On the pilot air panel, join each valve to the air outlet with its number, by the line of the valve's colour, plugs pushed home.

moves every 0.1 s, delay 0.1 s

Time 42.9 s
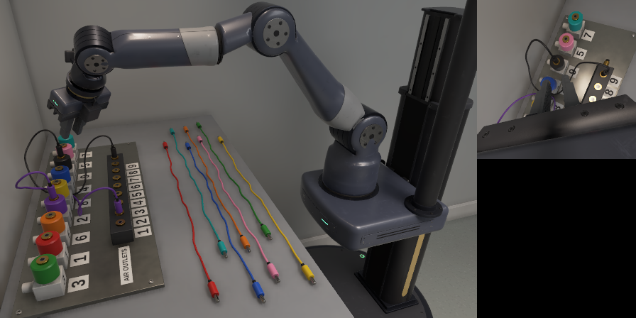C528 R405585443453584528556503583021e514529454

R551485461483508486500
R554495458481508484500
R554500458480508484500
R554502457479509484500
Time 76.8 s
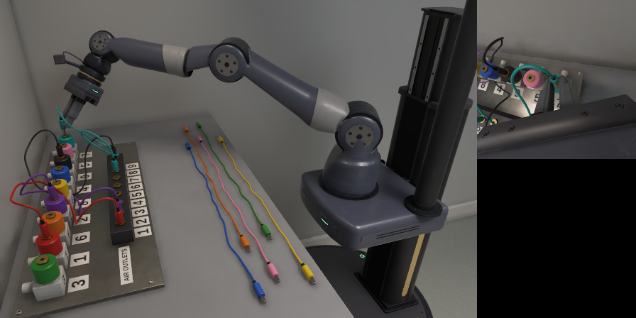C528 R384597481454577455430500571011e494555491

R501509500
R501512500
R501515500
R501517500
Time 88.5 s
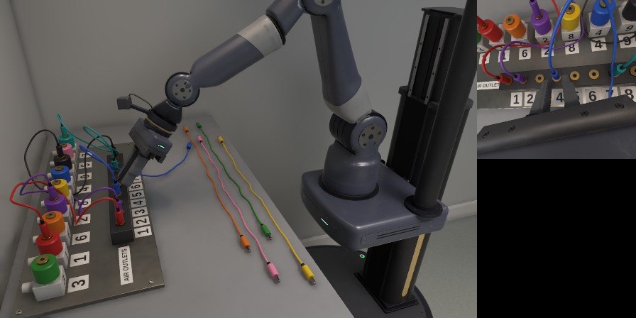C528 R437605425445578471451498587021e537512463

R533455519508495497500
R534455520509494496500
R532459525513491494500
R526469531518488493500
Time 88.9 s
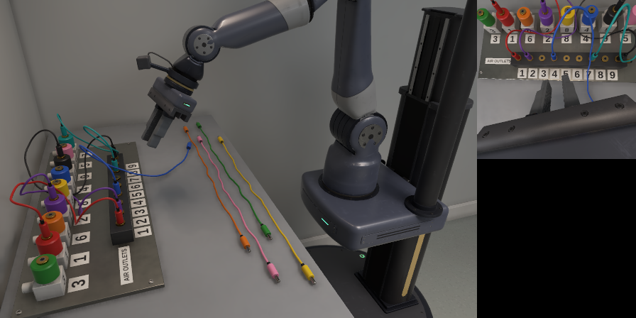C528 R452584435452585477442489581021e555505469

R520482534521486492500
R513496534522485491500
R508506533523484490500
R506512530523485490500
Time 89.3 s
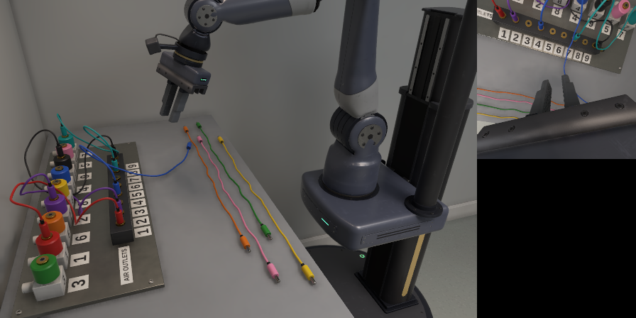C528 R460578449466594497424475560021e560504471

R507515528522485490500
R507517528523484491500
R506517528523485491500
R506518527523485491500
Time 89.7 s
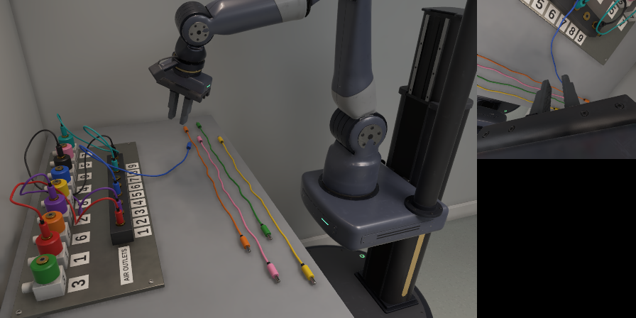C528 R463585462477595523409471530021e555505470

R506519526522485491500
R506519526522485491500
R506519526522485491500
R505522527522484491500
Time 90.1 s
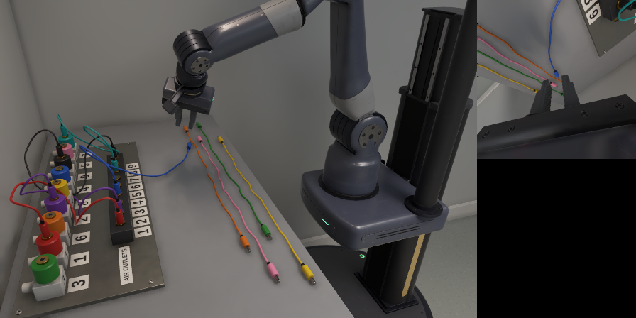C528 R465593473482585549402479499021e550507467

R503525528521485492500
R500530531521486492500
R497530529517488493500
R496526522510493496500
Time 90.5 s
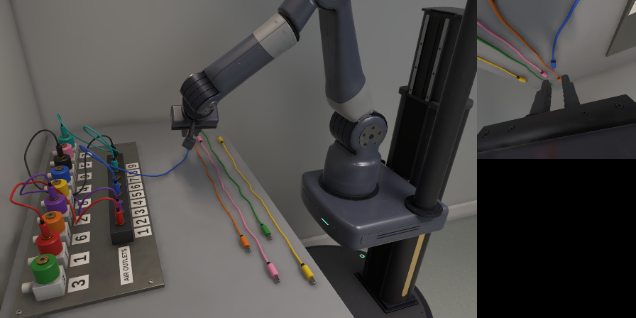C528 R466605486478569569404496473021e542510465

R497518515505496498500
R499508507
hold
hold
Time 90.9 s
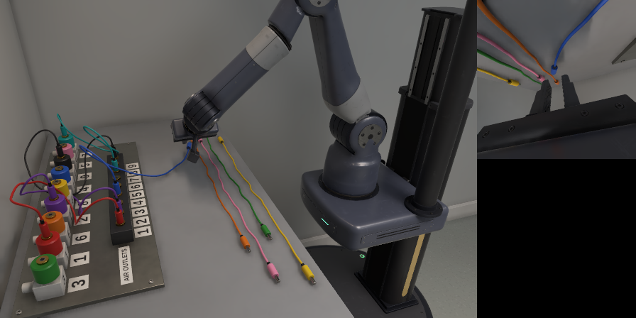C528 R465611491476565572405501468021e535513464

hold
R499501502501507500500
R498503505501515500500
R496506508500519500500
R496508510500520500500
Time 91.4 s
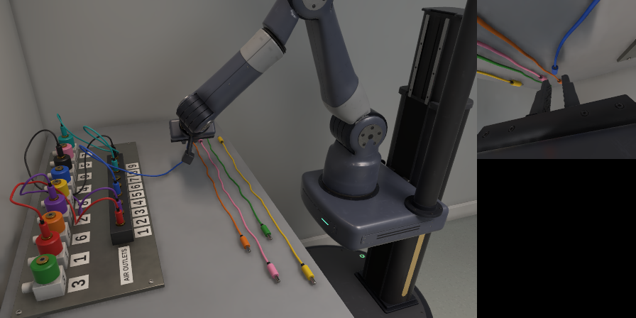C528 R464612492481564575403501475021e531515463

R498511514500513500500
R500513516
R501510514500501501500
R500507509500500500479
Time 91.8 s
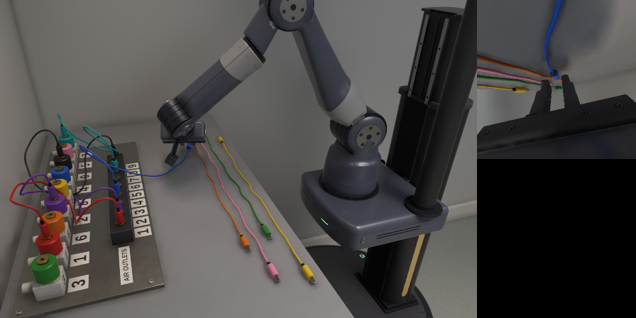C528 R463617498499564577400501497021e522520465

R500504505500500500500
hold
hold
R500497500499500500500
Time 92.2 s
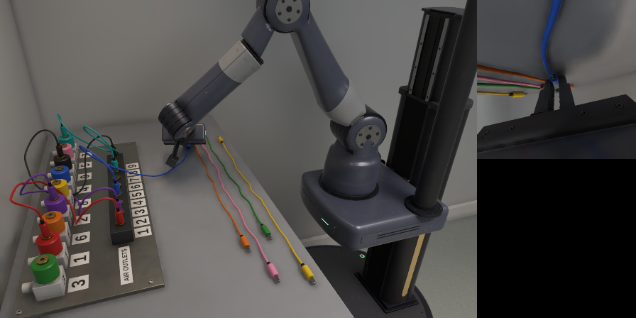C528 R463619500499564577400501498011e521521465

R498485499496501501500
R493471496491502502500
R481465488485503503500
R467465479480504504500
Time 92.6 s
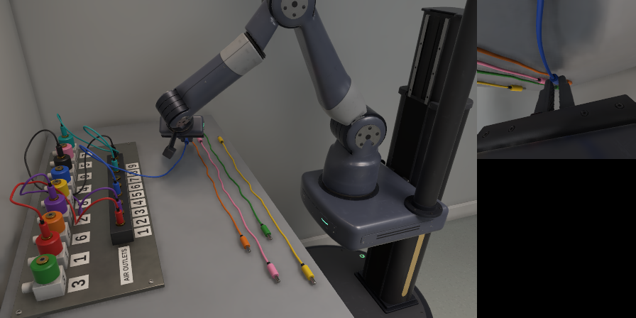C528 R461612499499569572400500499011e525518467

R459468473478504504500
R457470472477504504500
R456471472477505505500
R455469471476505505500
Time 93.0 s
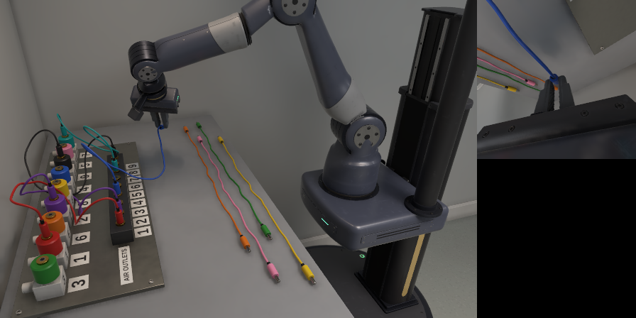C528 R445598488499588547400495507011e524518469

R455470470476505505500
R456471470477505505500
R459475471477505505500
R462479471478505505500
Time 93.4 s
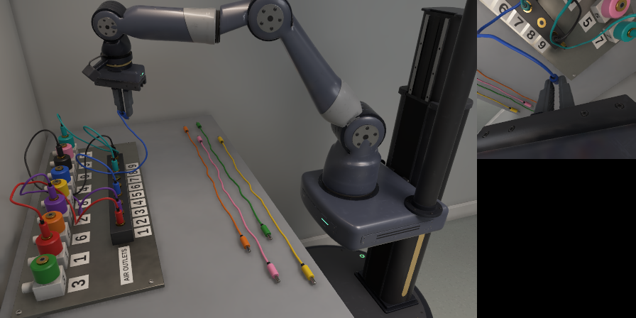C528 R425585475495599513402493517011e512528472

R468485468477505505500
R474492460474505505500
R476501455472506505500
R475512451471506505500
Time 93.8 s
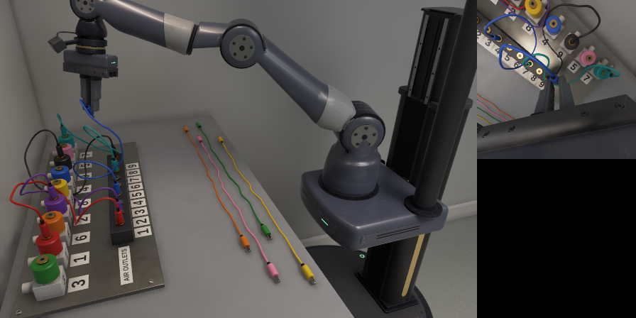C528 R410578459488597478404494526011e499543474

R477522455473506505500
R482529465479505504500
R487531477486504503500
R491530489493502501500
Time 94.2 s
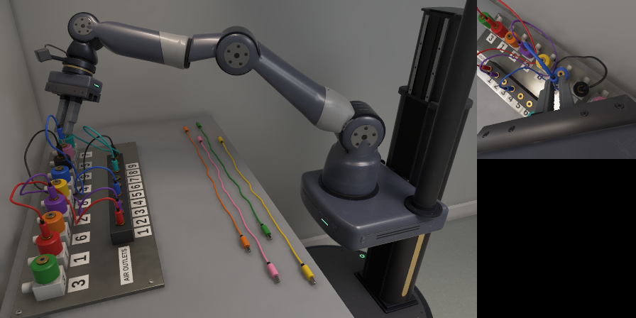C528 R401586441479581445406499534011e497546474

R496520497497501500500
R499510499
hold
hold
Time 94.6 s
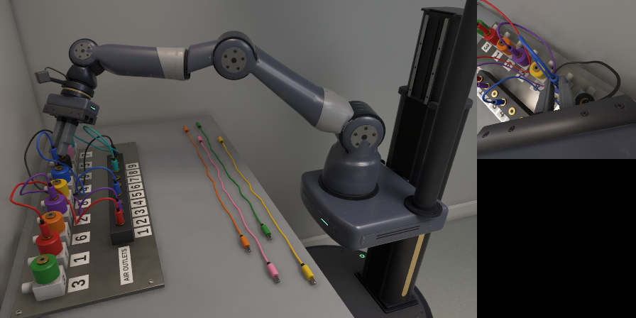C528 R398595437477577440407501536011e496548474

hold
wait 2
R502499500
hold
hold
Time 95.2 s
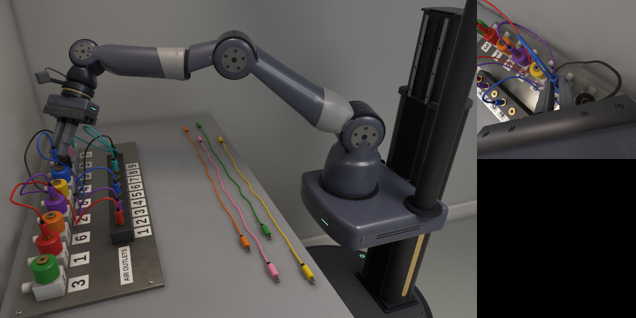C528 R398595437477577440407501537011e496548474

hold
R501502501
R501504501
R501505501
R501506501
